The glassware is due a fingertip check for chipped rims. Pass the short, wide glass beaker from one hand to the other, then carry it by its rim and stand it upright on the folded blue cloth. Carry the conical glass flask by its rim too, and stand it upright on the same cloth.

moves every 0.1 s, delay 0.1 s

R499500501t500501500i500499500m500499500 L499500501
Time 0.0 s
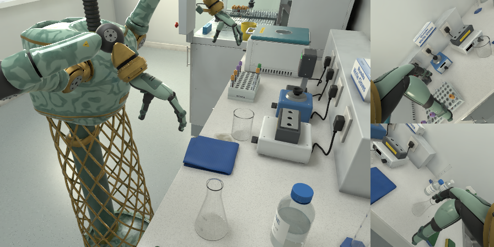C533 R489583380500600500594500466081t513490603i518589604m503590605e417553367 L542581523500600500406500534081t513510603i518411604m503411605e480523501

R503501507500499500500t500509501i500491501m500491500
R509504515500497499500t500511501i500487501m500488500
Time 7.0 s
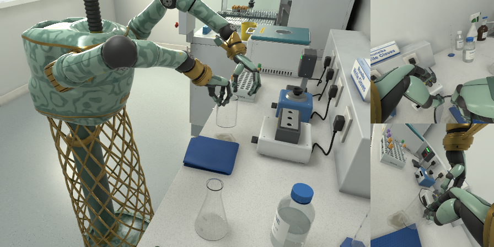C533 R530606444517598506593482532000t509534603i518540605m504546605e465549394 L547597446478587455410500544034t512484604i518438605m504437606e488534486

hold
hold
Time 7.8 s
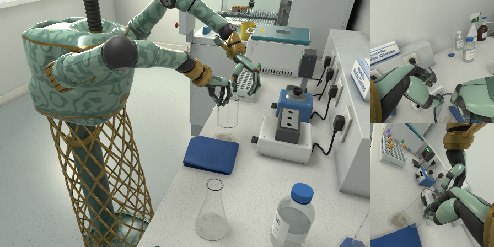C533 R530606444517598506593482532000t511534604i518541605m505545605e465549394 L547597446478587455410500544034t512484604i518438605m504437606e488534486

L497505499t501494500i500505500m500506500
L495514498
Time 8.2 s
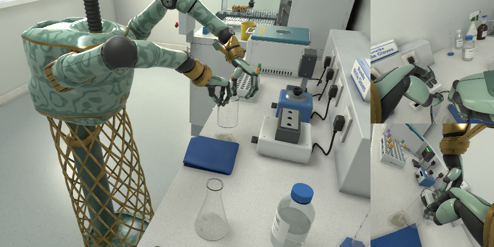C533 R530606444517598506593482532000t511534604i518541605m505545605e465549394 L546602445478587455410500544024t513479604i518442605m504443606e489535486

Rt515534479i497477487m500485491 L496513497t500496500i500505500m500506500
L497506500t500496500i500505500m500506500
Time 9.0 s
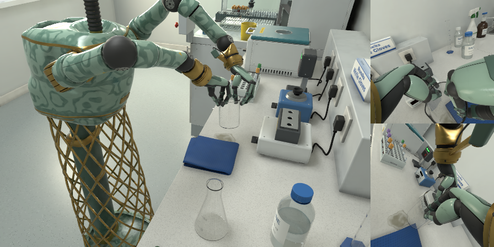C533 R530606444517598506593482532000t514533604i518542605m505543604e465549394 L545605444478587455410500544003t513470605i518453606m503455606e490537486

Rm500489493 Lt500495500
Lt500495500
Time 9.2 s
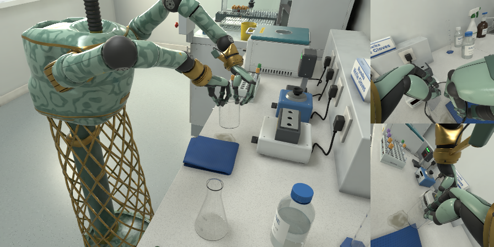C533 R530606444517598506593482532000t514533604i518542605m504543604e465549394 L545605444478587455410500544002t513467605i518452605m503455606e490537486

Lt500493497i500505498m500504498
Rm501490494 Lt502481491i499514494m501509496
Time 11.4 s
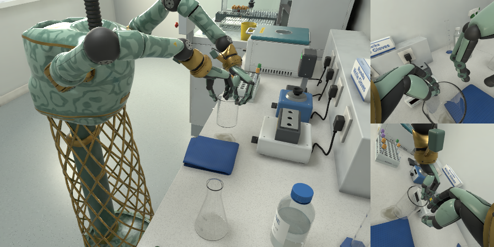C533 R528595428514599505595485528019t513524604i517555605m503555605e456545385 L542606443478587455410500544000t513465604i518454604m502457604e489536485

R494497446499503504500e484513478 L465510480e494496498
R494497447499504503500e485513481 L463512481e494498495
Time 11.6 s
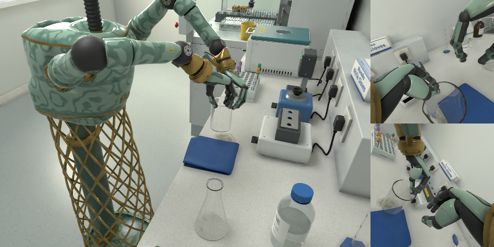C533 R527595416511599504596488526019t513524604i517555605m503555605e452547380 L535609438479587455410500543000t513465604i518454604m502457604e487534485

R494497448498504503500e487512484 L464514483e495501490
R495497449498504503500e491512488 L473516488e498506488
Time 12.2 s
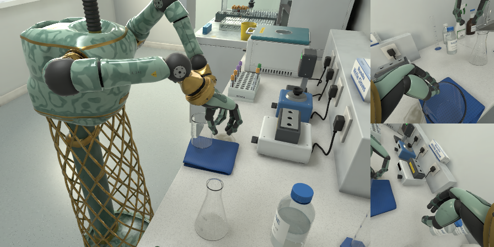C533 R524593380504600501598496518019t513524604i517555605m503555605e444554372 L524619432479587455410500543000t513465604i518454604m502457604e486537479

R495500451499504503500 Lt502469481m503512493e505506500
R495508457499503503500
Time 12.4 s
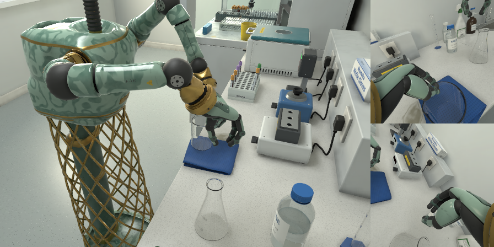C533 R523593368502600501599498515019t513524604i517555605m503555605e445556372 L524620432479587455410500543000t513464604i518454604m502457604e486538479

R495520468498502502500
R497526482498502501500
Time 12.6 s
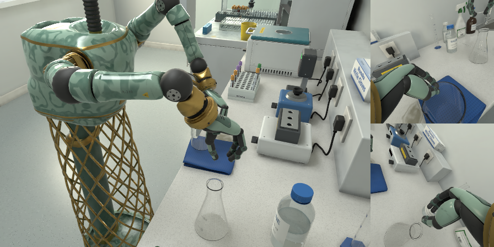C533 R522597360500600501599500514019t513524604i517555605m503555605e447558372 L524620432479587455410500543000t513464603i518454605m501457604e486538479

R498524494
R498516501
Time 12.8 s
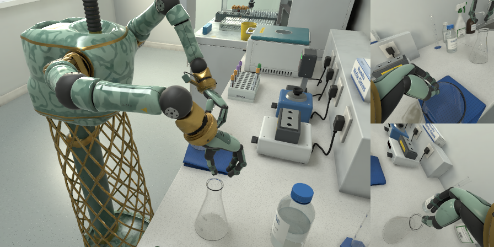C533 R522602358500600500599500513019t513524604i517555605m503555605e448561371 L524620432479587455410500543000t513464603i518454605m501457604e486538479

hold
hold
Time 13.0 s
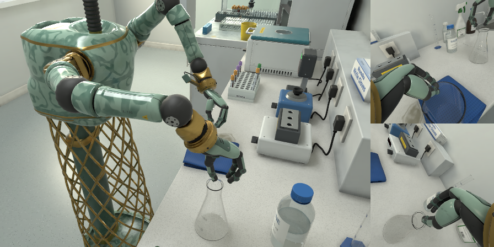C533 R522604358500600500599500513019t513524604i517555605m503555605e447561371 L524620432479587455410500543000t513464603i518454605m501457604e486538479

L498500502
R498500503 Li498522488m503513492
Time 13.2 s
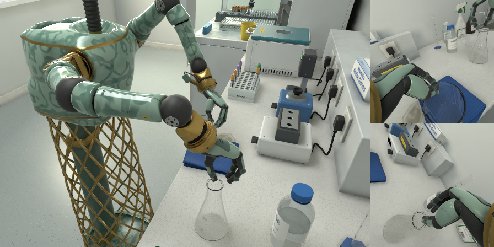C533 R522604358500600500599500513019t513524604i517555605m503555605e447561371 L524620432479587455410500543000t513464603i518454605m501457604e486538479

R499505503 Lt501483492i499511495m502507496
R499513504 Lt499500500i500499500m499500500
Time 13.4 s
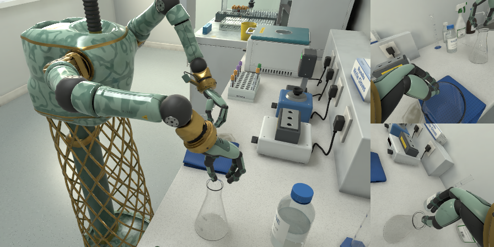C533 R522605358500600500599500513019t513524604i517555605m503555605e448562371 L524620432479587455410500543000t513465604i518454605m503457605e486538479

R499517504 Lt500501500i500498500m499499500
R499516503 Lt500502500i500497500m499497500
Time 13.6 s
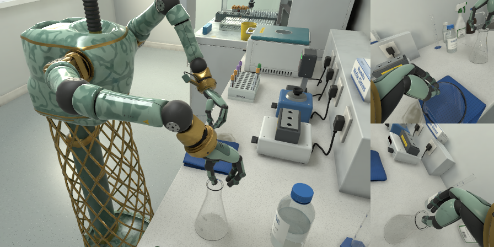C533 R523609358500600500599500513019t513524604i517555605m503555605e448563371 L524620432479587455410500543000t513467604i518452605m501456605e486538479

R498510503 L499495503t500503500i500497500m500496500
R498504503 L501486506t500508500i500492500m500490500
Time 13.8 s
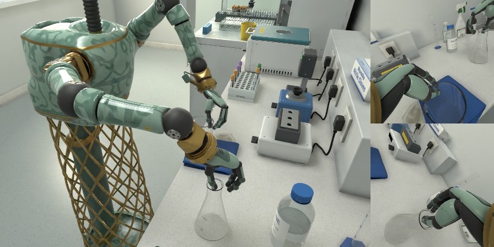C533 R523612358500600500599500513019t513524604i517555605m503555605e448564371 L524619432479587455410500543003t513468604i518451605m501454605e486537479

L499477513t500510500i500492500m501490500
L495471521i500495500
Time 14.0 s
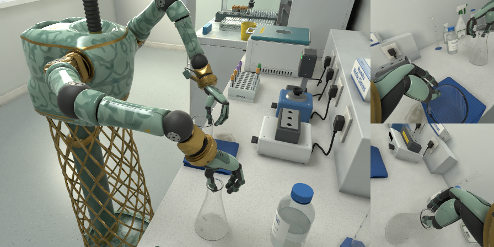C533 R523612358500600500599500513019t513524604i517555605m503555605e448564371 L524614434479587455410500543014t513473604i518446605m501447605e486533484

L490470527m502496500
R497499503 L486471532
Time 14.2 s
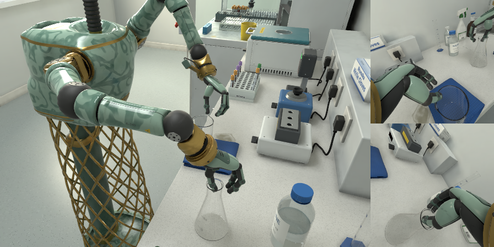C533 R523612358500600500599500513019t513524604i517555605m503555605e448564371 L522607440479587455410500543021t513477604i518444605m502444605e483528491

L484472533
L485475531
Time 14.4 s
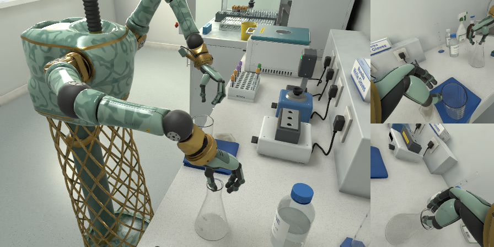C533 R523612358500600500599500513019t513524604i517555605m503555605e448564371 L519601447479587455410500543022t513478604i518444605m503443605e479523500

L488480526e496496549
L491487518e509509555
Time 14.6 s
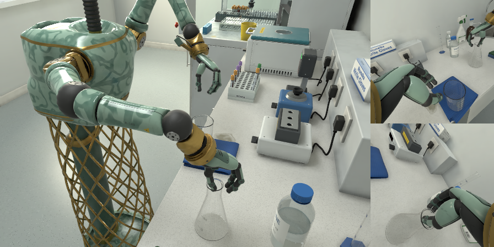C533 R522612358500600500599500513019t513524604i517555605m503555605e448565371 L516596453478586455410500543022t513478604i518444605m503443605e477521511

L495493511e516518549
L498498506e512513525
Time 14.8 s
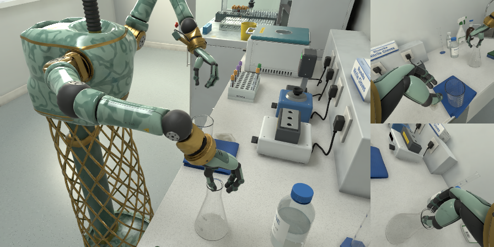C533 R522612359500600500599500513018t513524604i517555605m503555605e448565371 L515594455478587455410500543022t513478604i518444605m503443605e479525523

Le507505505
Le504502499
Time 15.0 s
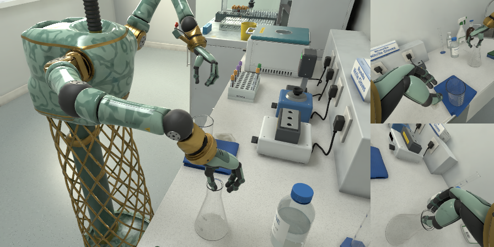C533 R523612359500600500599500513018t513524604i517555605m503555605e448565371 L516594456478587455410500543022t513478604i518444605m503443605e480525525

L497500499500500499500e504502499
R497499502 Le504502499
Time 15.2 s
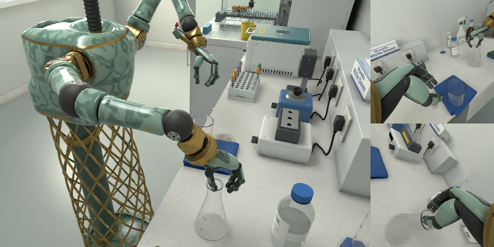C533 R523612358500600500599500513018t513524604i517555605m503555605e448565371 L516594455478587455410500543022t513478604i518444605m503443605e480526525

hold
hold
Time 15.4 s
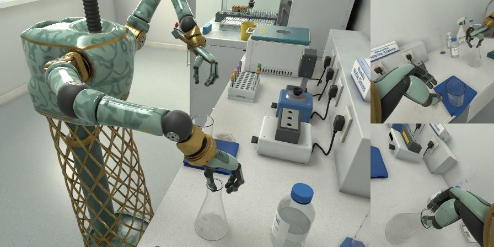C533 R522612358500600500599500513018t513524604i517555605m503555605e448564371 L515594455479587455410500543022t513478604i518444605m503443605e480526525

hold
hold
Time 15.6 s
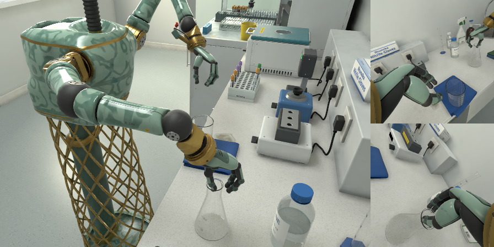C533 R522612359500600500599500513018t513524604i517555605m503555605e448564371 L515594455478587455410500543022t513478604i518444605m503443605e480526525

R499499504 L499502502
hold
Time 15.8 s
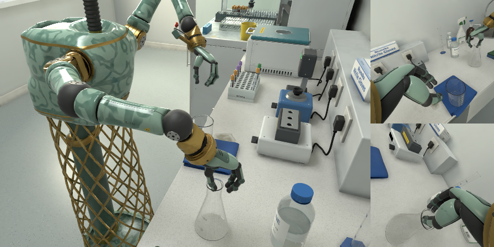C533 R523612359500600500599500513018t513524604i517555605m503555605e448564371 L516594455478587455410500543022t513478604i518444605m503443605e480526525

hold
R499499503
hold
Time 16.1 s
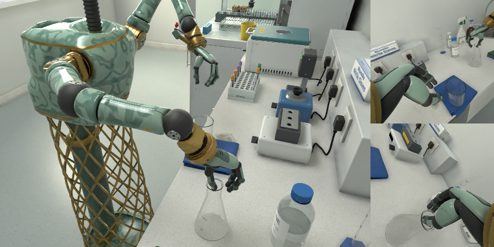C533 R523612359500600500599500513018t513524604i517555605m503555605e448564371 L516594455478587455410500543022t513478604i518444605m503443605e480526525

hold
Rt500504500i500496500m500495500
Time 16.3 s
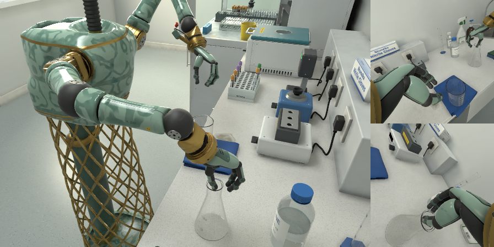C533 R523612359500600500599500513018t513524604i517555605m503555605e448564371 L516594455478587455410500543022t513478604i518444605m503443605e480526525

hold
Rt500504500i500496500m500495500
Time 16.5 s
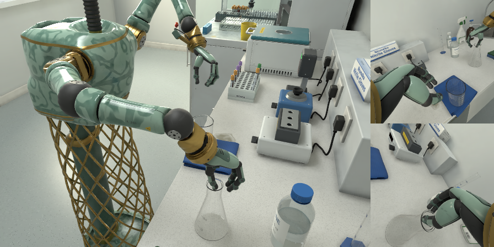C533 R523612359500600500599500513013t513526604i517552605m503551605e448564371 L516594455478587455410500543022t513478604i518444605m503443605e480526525

Rt499504500i500495500m500495500
Rt499504500m500495500
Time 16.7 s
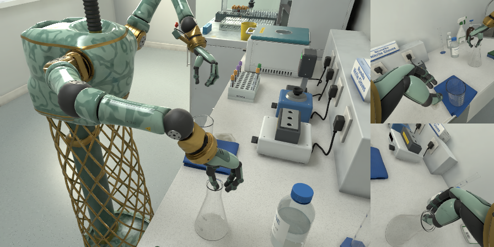C533 R523612359500600500599500513009t513528604i517550605m503549605e448564371 L516594455478587455410500543022t513478604i518444605m503443605e480526525

Rt500504500i500495500m500495500
Rt500504500i500495500m500495500
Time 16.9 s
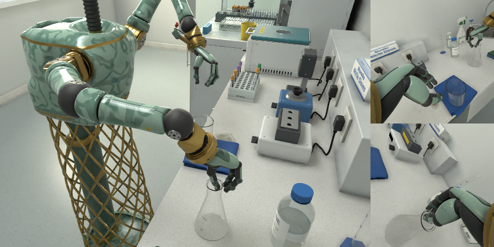C533 R523612359500600500599500513003t513531604i517547605m503546605e448564371 L516594455478587455410500544022t513478604i518444605m503443605e480526525

Rt500504500i500495500m500496500
Rt501505499i500497499m500498499
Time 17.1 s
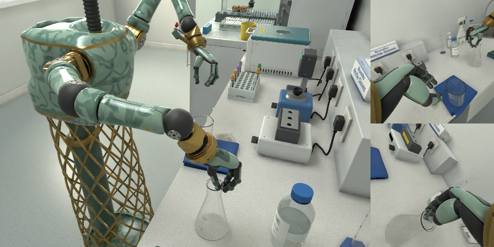C533 R523612359500600500599500513000t513532605i518545606m503544606e448564371 L515594455478587455410500544022t513478604i518444605m503443605e480526525

Rt502515494i499492496m500496497
Rt503523488i499487492m501493495
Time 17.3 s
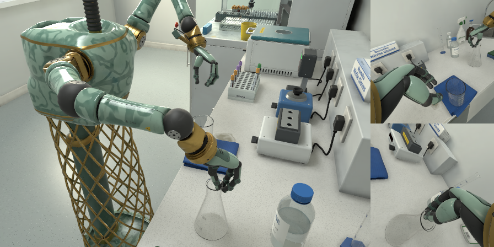C533 R523612359500600500599500513000t513533604i517544605m503543605e448564371 L516594455478587455410500543022t513478604i518444605m503443605e480526525

Rt503524488i499485492m501492495
Ri499484492m501492496
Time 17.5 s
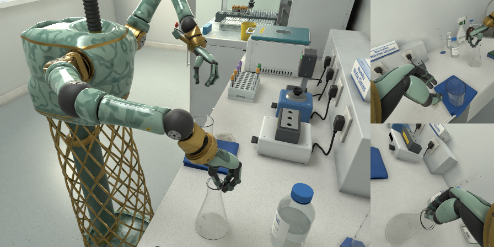C533 R523612359500600500599500513000t513535603i517544605m504543604e448564371 L516594455478587455410500543022t513478604i518444605m503443605e480526525

Rm500492496 L498501502
hold
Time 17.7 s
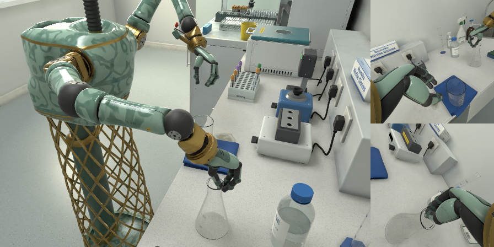C533 R523612359500600500599500513000t513535604i519543605m505543605e448564371 L516594455478587455410500544022t513478604i518444605m503443605e480526525

hold
R497493503
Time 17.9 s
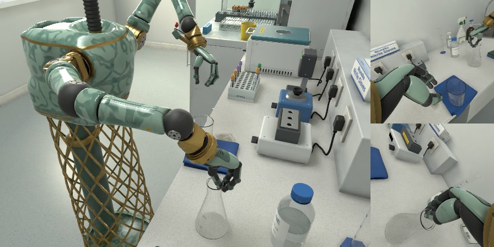C533 R523612359500600500599500513000t513535604i519543605m504543605e448564371 L516594455478587455410500544022t513478604i518444605m503443605e480526525

R496482504
R496474509
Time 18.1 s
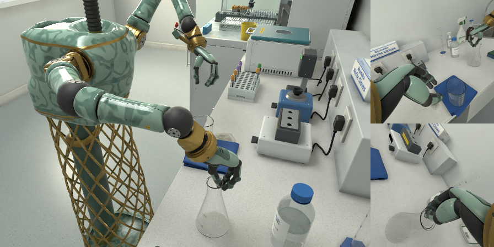C533 R523608359500600500599500513000t513535604i519543605m504543605e447562371 L516594455478587455410500544022t513478604i518444605m503443605e480526525

R497470517t503524487i497484492m500491495
R500476529t504527485i497482491m500490495e500490503
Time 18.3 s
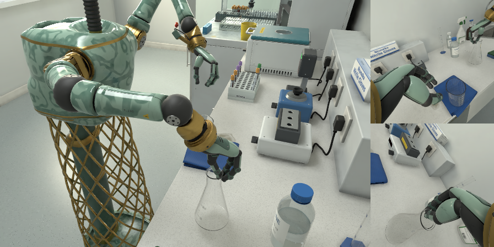C533 R522602362500600500599500513000t513535604i519543605m504543605e446559371 L516594455478587455410500544022t513478604i518444605m503443605e480526525

R503488541t504530482i497480489m500489494
R505497547t504531481i497478487m499488493
